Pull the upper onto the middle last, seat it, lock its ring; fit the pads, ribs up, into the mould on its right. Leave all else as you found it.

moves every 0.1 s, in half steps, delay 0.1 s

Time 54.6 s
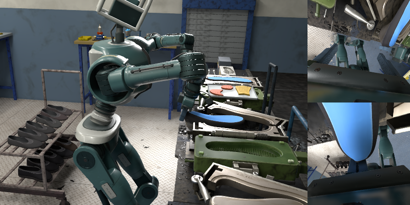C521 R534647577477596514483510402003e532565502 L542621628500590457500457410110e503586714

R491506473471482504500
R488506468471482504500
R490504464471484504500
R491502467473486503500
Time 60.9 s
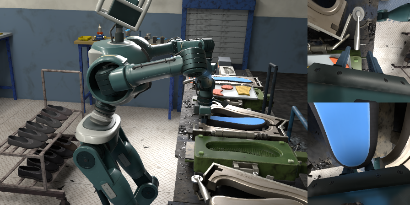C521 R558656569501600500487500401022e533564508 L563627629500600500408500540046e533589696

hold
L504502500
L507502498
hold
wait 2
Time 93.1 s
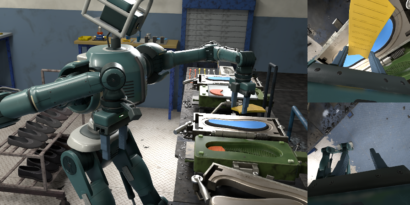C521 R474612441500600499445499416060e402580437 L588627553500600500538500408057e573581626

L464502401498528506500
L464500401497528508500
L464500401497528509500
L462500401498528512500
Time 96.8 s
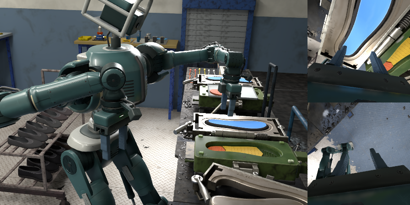C521 R474612441500600500445500416060e402580437 L576626556498600499519499402065e572582631

L512500607501482496500
L512502607503484499500
L512502607503484499500
L512502607502484501500
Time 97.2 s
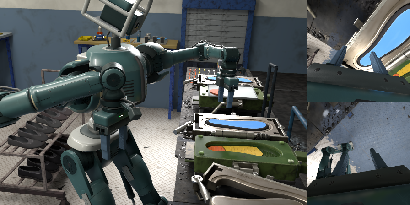C521 R474612441500600499445500416060e402580437 L579627579500600500532500405065e560584651

L510502606500484500500
L511502609500484500500
L510502606502484501500
L510500606502482501500
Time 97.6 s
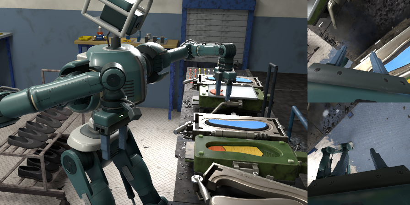C521 R474612441500600499445500416060e402580437 L582627602500600500543500410065e544587666

L512500607500482500500
L512502607500484500500
L510502606502484501500e440512525
L510502606502484501500e448516519
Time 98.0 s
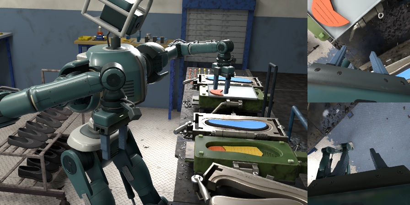C521 R474612441500600499445500416060e402580437 L585627625500600500555500416065e529589674

L510502604500484500500
L509502602500484500500
L508502595502484501500
L506502575502488501500
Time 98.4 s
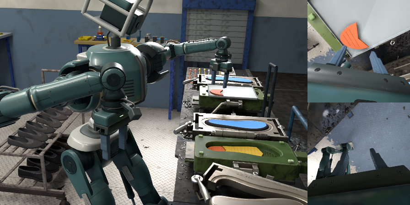C521 R474612441500600499445500416060e402580437 L588628647500600499564500423065e521590677

L506500553501492498500e485486505
L505500527501496498500
hold
hold
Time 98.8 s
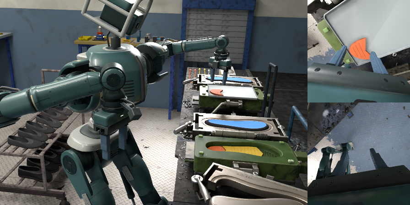C521 R474612441500600499445500416060e402580437 L589628655500600500567500426065e518588677

hold
L500518500500498500500
L500538500
L499542502
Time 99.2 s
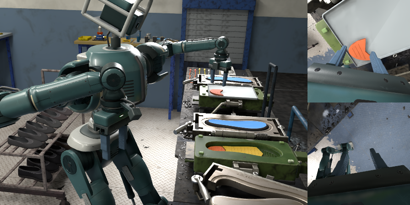C521 R474612441500600499445500416060e402580437 L589632655500600500568500427065e518588677

L500534500
L500528500
L500524500
L500514500500498500500
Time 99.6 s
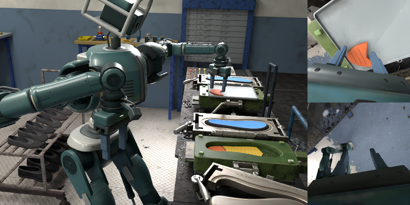C521 R474612441500600499445500416060e402580437 L589638655500600499568500426065e517588677

hold
L500500500
L500500500500500500460
L500500500500500500460
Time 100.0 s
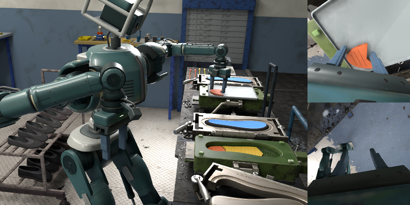C521 R474612441500600499445500416060e402580437 L589639655500600500568500427062e517588677

L500500500500500500460
L500500500500500500460
L500500500500500500490
L500500500500500500490
L500500500500500500490
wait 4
L501474498500504500500
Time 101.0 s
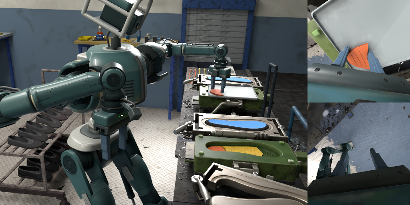C521 R474612441500600499445500416060e402580437 L589639655500600500568500427052e517588677

L502450494500512500500
L502444484500522500500
L502450471500532500500
L505466457500536500500e525504495
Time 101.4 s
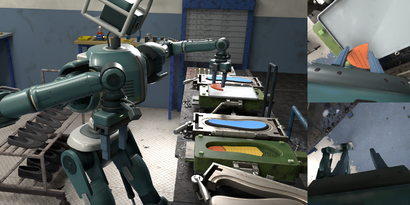C521 R474612441500600499445500416060e402580437 L589628651500600500556500417052e520587677

L508482445500538500500e531504492
L507492436500538500500e533500491
L506496432499538502500e535496492
L507500430499538502500e539498487
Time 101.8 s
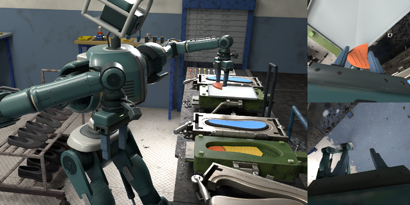C521 R474612441500600499445500416060e402580437 L590625638500600500531500405052e527588675

L509502429498536499500
L507502428498536499500
L507502428500538500500
L507502428500538500500
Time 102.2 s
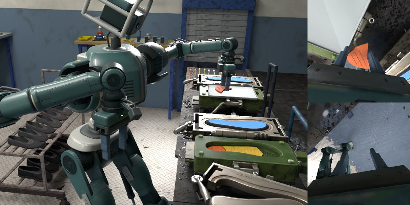C521 R474612441500600499445500416060e402580437 L591626622500600500502500400052e536587671

L509502431498536499500
L507500430498536499500
L507500428500538500500
L507502428500538500500
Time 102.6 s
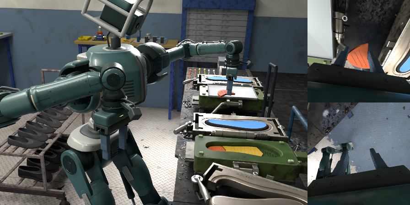C521 R474612441500600499445500416060e402580437 L592626607500600500474500403052e546587664

L507502428500536500500
L507502430500536500500
L509502431498538499500e544494457
L509500429497538501500e543494452
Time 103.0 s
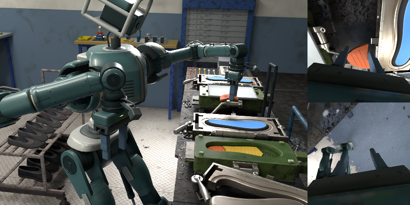C521 R474612441500600499445499416060e402580437 L594627591500600500448500415052e556586655

L507500428500536500500e541492451
L506502427500536500500
L507500430500538500500
L507502430500538500500
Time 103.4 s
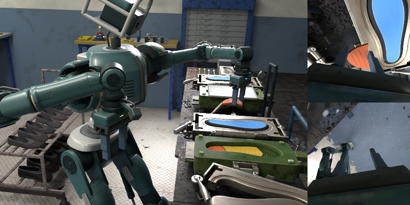C521 R474612441500600499445500416060e402580437 L595627576500600500426500433052e565585643

L507502430498536499500
L507502428498536499500
L507502428500538500500
L507502428500538500500
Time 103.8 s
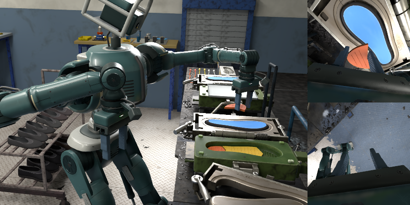C521 R474612441500600499445499416060e402580437 L596627560500600500410500456052e572585630

L507502430500536500500
L507500430498536499500
L507500430498538499500
L507502430499538497500
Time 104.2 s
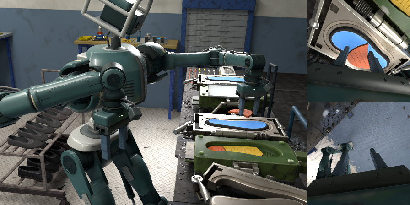C521 R474612441500600499445499416060e402580437 L597627544500600500401500483052e576585616

L509502431498536493500
L509500431496536492500e506492444
L507498428495536492500e503492446
L509498429495536492500e501494445
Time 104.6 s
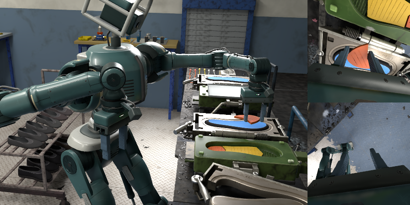C521 R474612441500600499445499416060e402579437 L599627529505600497401505511052e577584603

L509502429496536494500
L507500428494536493500
L507502428494536493500
L507502430494536493500
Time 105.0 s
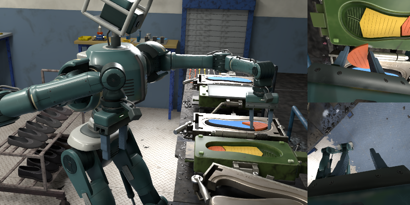C521 R474612441500600499445499416060e402579437 L600628513508599492408510537052e577584590

L507504430494536493500
L507510434491536495500
L507518436491536495500
L505524446493532495500
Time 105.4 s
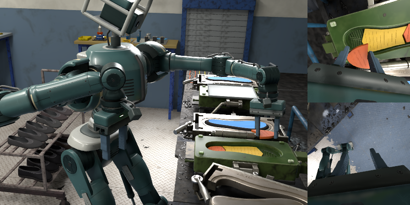C521 R474612441500600499445499416060e402579437 L601630498508598484422516560052e574585578

L502524460494524498500
L502516477496514499500
hold
hold
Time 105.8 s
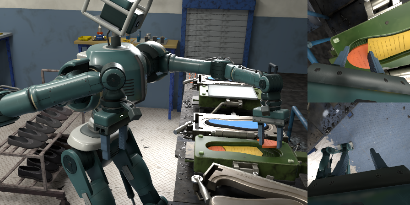C521 R474612441500600499445500416060e402579437 L602633493508598481430519569052e572587574

hold
L503514499497500503500
L503528497495500507500
L503534499
L500528500
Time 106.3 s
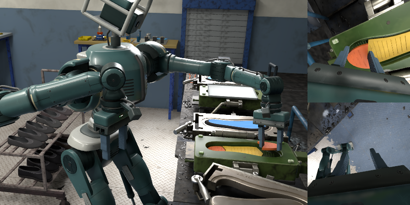C521 R474612441500600499445500416060e402579437 L602637492505598479429518568052e572590574

L497520501
L497512501500500500510
L497506501500500500508
hold
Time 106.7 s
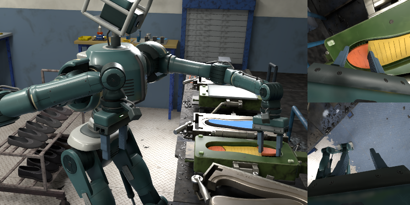C521 R474612441500600499445500416060e402579437 L602641492505598478429518568061e572592575

hold
hold
hold
L500474500
Re499500502 L497448503500502500500e503468503
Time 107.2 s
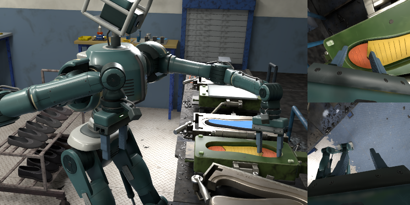C521 R474612441500600499445500416060e402579437 L602641493505598479429518568060e572591575

L487426517504506501500
L477418534508510503500
L466432558510512502500
L457456582510512502500
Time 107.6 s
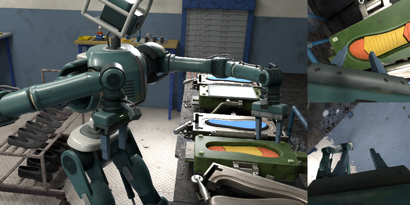C521 R474612441500600500445500416060e402579437 L598625498503598482433515572060e574583581

L453474593509512503500e516488589
Re503506497 L452480595509512503500
L450484595510510502500
L449486596510510502500
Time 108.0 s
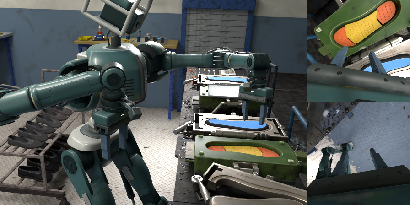C521 R474612441500600499445500416060e402580437 L588619518501599489439510579060e577582600

L451484597510512502500
L451484599509512503500e490494584
L453484593508510503500e486492578
L455484588508508501500e484492567
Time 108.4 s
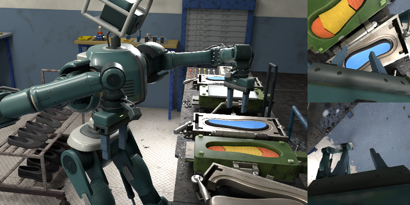C521 R474612441500600500445500416060e402580437 L578616540500600495446504584060e576580617

L464488568508508501500
L476492549506506502500
L488498526
L497500509502500501500
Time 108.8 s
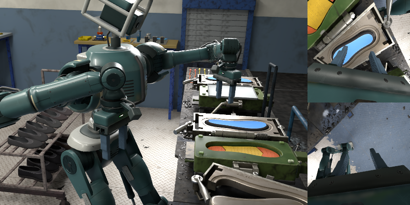C521 R474612441500600499445500416060e402580437 L571613553500600500450501587060e573580626

hold
hold
hold
hold
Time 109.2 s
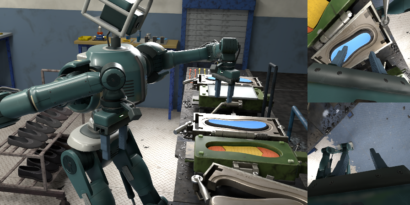C521 R474612441500600499445500416060e402580437 L571614554500600500450500587060e573580626

hold
hold
hold
hold
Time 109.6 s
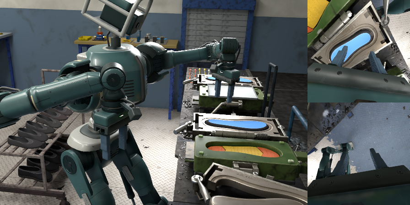C521 R474612441500600499445500416060e402580437 L571614554500600500450500587060e573580626

hold
hold
hold
hold
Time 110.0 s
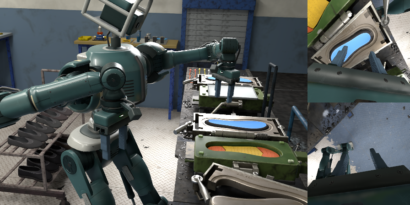C521 R474612441500600499445500416060e402580437 L571614554500600500450500587060e573580626

done
